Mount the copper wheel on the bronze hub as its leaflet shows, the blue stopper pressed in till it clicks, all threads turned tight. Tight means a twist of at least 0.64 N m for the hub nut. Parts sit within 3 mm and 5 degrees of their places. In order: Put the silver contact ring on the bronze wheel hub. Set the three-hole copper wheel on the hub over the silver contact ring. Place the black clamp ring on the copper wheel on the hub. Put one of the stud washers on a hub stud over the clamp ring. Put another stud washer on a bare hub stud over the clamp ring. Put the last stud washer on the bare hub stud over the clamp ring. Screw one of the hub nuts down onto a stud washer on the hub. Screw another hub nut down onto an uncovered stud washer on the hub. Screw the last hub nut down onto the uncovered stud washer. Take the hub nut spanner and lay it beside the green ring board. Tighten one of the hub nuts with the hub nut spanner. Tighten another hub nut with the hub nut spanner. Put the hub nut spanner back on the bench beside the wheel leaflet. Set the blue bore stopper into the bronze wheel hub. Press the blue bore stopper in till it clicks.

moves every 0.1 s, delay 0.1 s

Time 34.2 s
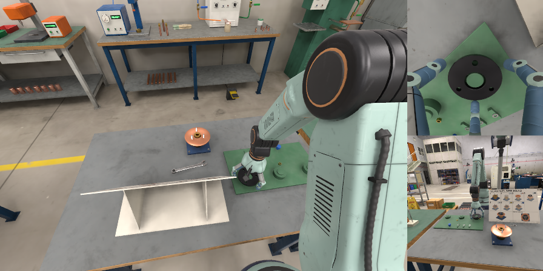C547 R550664341500600500452500588105t500439647i552530647m448530647e550526296

Rt500507500i496498500m504498500
Rt500513500i491495500m510495500
Ri491495500m510495500
Rt500507500i491495500m509495500
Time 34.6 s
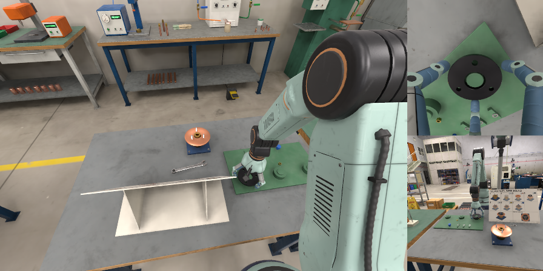C547 R550664341500600500452500588088t500448647i546526647m455526647e550526296

Rt500493500i500500499m500500499
Rt500498500i494496499m506496499
Rt500506499i487493498m513492498
Rt500512499i482490497m518489497
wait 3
Rm517492498
hold
hold
R500491500
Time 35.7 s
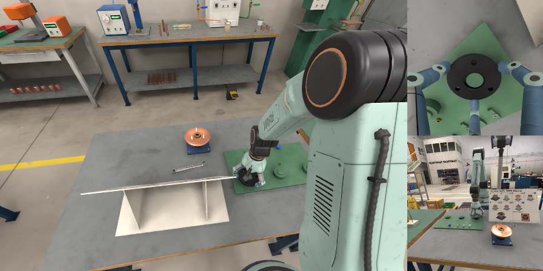C547 R550664341500600500452500588085t500447647i544524646m457524646e550526296

R500481500
R498470501
R495462504500501500500
R488460511499502500500
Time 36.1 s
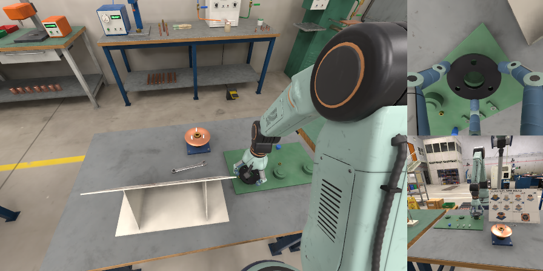C547 R549654342500600501452499588085t500447647i544524646m457524647e549521288

R481465518499503500500
R474475524500505500500
R469484529500505500500
R467492530500505500500
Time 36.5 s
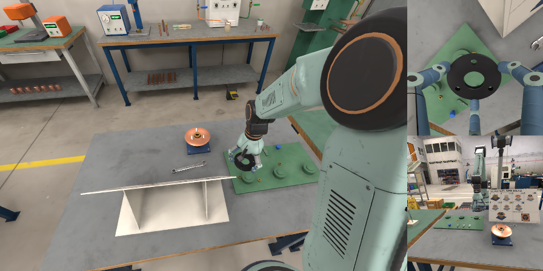C547 R540641350500600500457500590085t500447647i544524646m457524647e546521287

R466497531500506500500
R466499531501506501500
R465500532501506501500
R466500531500506501500
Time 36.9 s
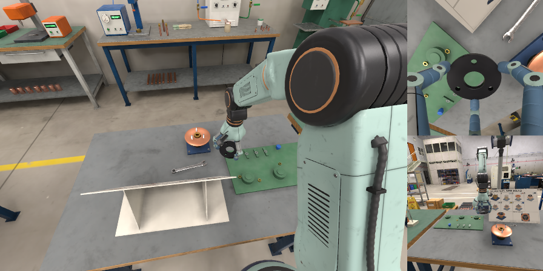C547 R525640363500600500465500594085t500447647i544524646m457524647e539527296

R466499531500506500500
R466499531501506500500
R466499531501505501500
R466499531501505501500
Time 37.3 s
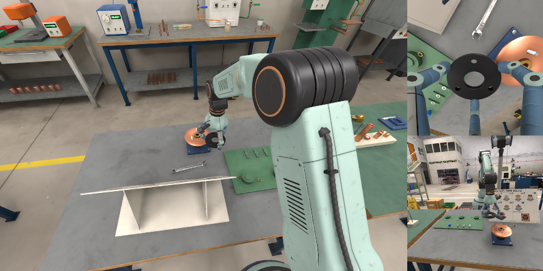C547 R510640377500600500474500597085t500447647i544524646m457524647e532538306

R467500531501506501500
R469501528501506500500
R473502524501504500500
R483506515501502501500
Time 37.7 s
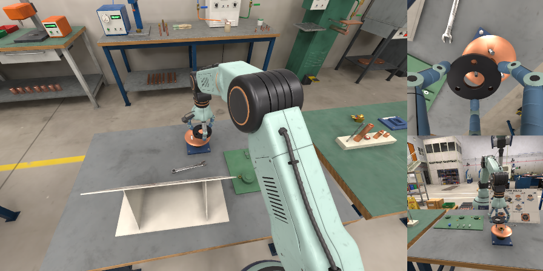C547 R496640390500600500482500598085t500447647i544524646m457524647e525551314

R493511507501501501500i483492498m518493497
R499508502
hold
R500499499
